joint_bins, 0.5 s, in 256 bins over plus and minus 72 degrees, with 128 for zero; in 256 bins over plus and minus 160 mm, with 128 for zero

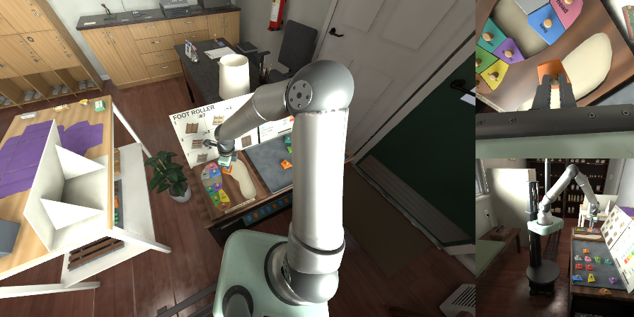R joints -13 33 30 115 -27 37 -26, 405 279 94, 0 0 -100, 100 -6 0, 11. Torso joints 491. Base. Head 10 54. Camera 4 162 733, 58 10 -81, 17 -99 0

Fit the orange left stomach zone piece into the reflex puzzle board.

119 133 133 126 119 129 117 1 128 128 128 128 128 128
